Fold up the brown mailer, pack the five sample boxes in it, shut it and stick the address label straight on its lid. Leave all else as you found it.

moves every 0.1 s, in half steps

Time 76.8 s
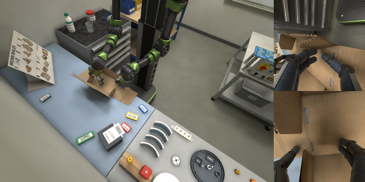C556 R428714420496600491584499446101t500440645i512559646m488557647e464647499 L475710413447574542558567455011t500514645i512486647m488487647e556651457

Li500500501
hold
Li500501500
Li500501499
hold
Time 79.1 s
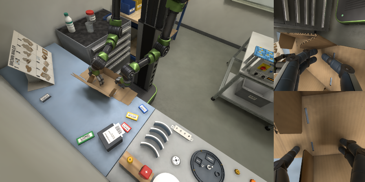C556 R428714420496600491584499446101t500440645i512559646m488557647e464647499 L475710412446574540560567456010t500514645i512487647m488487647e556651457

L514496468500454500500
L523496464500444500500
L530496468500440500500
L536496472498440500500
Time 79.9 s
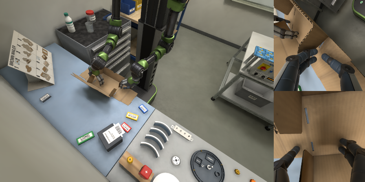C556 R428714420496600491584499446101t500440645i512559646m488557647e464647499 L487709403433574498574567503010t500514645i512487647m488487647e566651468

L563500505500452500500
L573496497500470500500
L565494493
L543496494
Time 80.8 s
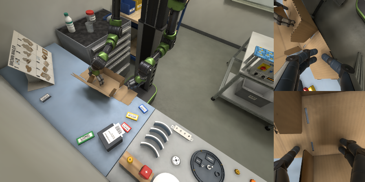C556 R428714420496599491584499446101t500440645i512559646m488557647e464647499 L500708403434574486572567516010t500514645i512487647m488487647e572649478

R503518511 L524498555477462525500t500517500i500483500m500484500
R507518514 L526518570470448538500t500524500i500476500m500476500
R508518516 L521538565467444541500t500524500i500476500m500476500
R508518516 L514552551470450538500
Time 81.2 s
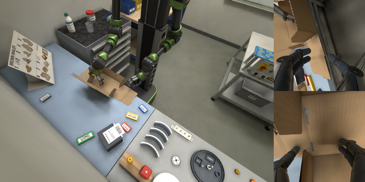C556 R428714420495599490584498446101t500440645i512559646m488557647e465647500 L503711411430559460556580521052t500536646i512466647m488466647e587642492

L509554537475456533500
L505554530478462530500
L500554525481466528500t500501500
L498552524481468526500
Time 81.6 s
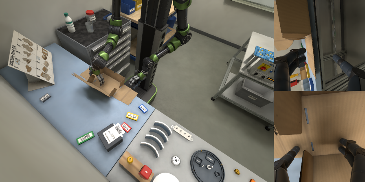C556 R428714421495599490584498446101t500440645i512559646m488557647e465648500 L504720415434540436535591520069t500544646i512458647m488458647e601639482

L497548522481468526500
L493550519481468526500
L487558509479462528500
L481568502478458532500
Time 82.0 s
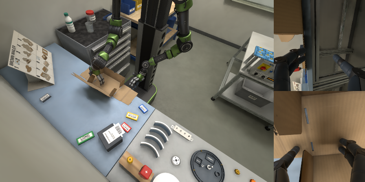C556 R428714421495599490584498446101t500439645i512559646m488557647e465648500 L504728418443522421518597514069t500544646i512457647m488457647e598643462

L480556499481464528500
L487532501489478520500
L496512501
L502504500500496502500
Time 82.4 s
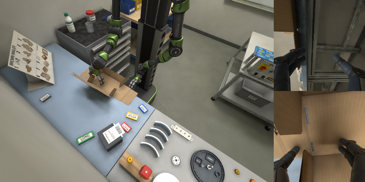C556 R428714421495599490584498446101t500440645i512559646m488557647e465648500 L502735418454508412504600507069t500544646i512457647m488457647e583648457

R505518512
hold
L497500497
L486498482
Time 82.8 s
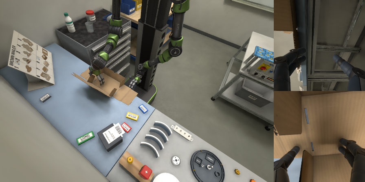C556 R428714421495599490584498446101t500440645i512559646m488557647e465648500 L502735417454508411504600508069t500544646i512457647m488457647e583649457

L476498465
L469498451
L469500449
L478498464
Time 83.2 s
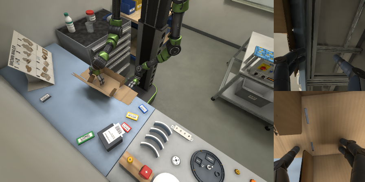C556 R428714421495599490584498446101t500440645i512559646m488557647e465648500 L497735410454508411504600508069t500544646i512457647m488457647e580649462

L492494482502500499500
L510476494515502491500
L521458499527504484500
L524444502538512478500
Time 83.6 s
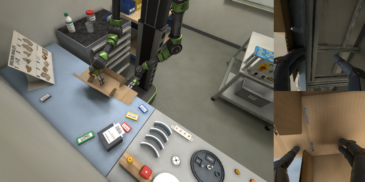C556 R428714421495599490584498446101t500440645i512559646m488557647e465648500 L498733408454516412508599514068t500544646i512459646m488457647e584648465

L522440503543520478500i500497500
L516440504541530475500
L510438502539536475500i500494500
L504436499535544474500
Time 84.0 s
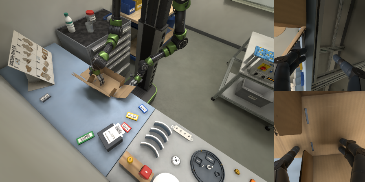C556 R429714421495599490584498446101t500439645i512559646m488557647e465648500 L501724408448543426526590534068t500544646i512461647m488457647e593644478

L501432496531548475500i500493500
L498428493527554476500
L496426491522556477500i500495500
L495430488515560481500
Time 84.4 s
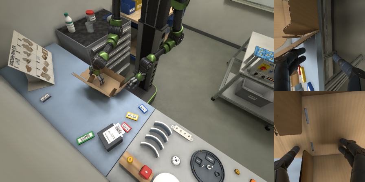C556 R429714421495599490584498446101t500439645i512559646m488557647e465648500 L501713408438562452549579537070t500544646i512456647m488457647e586644487

L491436485512560484500
L485448486506562491500
L475456484502564499500i500499500
L471464485499564504500i500499499
